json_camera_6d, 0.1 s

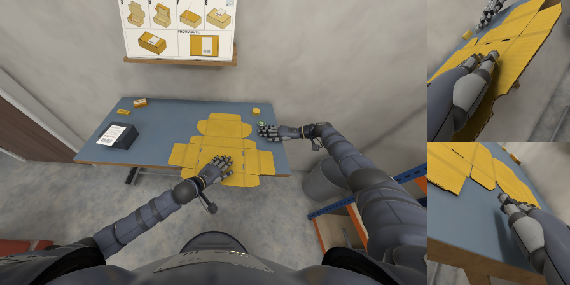R 320 3 780, -32 49 81, -89 -45 -8, 28, tips 55 104 74, 26 141 101, 5 153 102, -18 145 97, -40 121 88. L 20 167 664, 21 39 90, -61 77 -19, 29, tips 55 -104 74, 27 -143 97, 5 -154 101, -17 -144 98, -40 -124 85. Base. Head 0 52. Camera 1432, 0 -62 -79
{"right": {"position": [0.320, 0.003, 0.780], "rotation": [-0.321, 0.746, -0.584, -0.891, -0.447, -0.082], "gripper": 0.028, "thumb": [0.055, 0.104, 0.074], "index": [0.026, 0.141, 0.101], "middle": [0.005, 0.153, 0.102], "ring": [-0.018, 0.145, 0.097], "little": [-0.040, 0.121, 0.088]}, "left": {"position": [0.020, 0.167, 0.664], "rotation": [0.763, 0.508, -0.399, -0.610, 0.770, -0.187], "gripper": 0.029, "thumb": [0.055, -0.104, 0.074], "index": [0.027, -0.143, 0.097], "middle": [0.005, -0.154, 0.101], "ring": [-0.017, -0.144, 0.098], "little": [-0.040, -0.124, 0.085]}, "base": [0.000, 0.000, 0.000], "head": [0.000, 0.906]}

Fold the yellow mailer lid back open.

{"right": {"position": [0.320, 0.003, 0.781], "rotation": [-0.321, 0.745, -0.584, -0.891, -0.447, -0.081], "gripper": 0.028, "thumb": [0.055, 0.104, 0.074], "index": [0.027, 0.144, 0.097], "middle": [0.005, 0.153, 0.102], "ring": [-0.018, 0.144, 0.098], "little": [-0.040, 0.122, 0.086]}, "left": {"position": [0.021, 0.176, 0.667], "rotation": [0.777, 0.493, -0.390, -0.602, 0.763, -0.235], "gripper": 0.015, "thumb": [0.055, -0.104, 0.074], "index": [0.027, -0.140, 0.101], "middle": [0.006, -0.145, 0.110], "ring": [-0.016, -0.141, 0.101], "little": [-0.040, -0.124, 0.084]}, "base": [0.000, 0.000, 0.000], "head": [0.001, 0.906]}
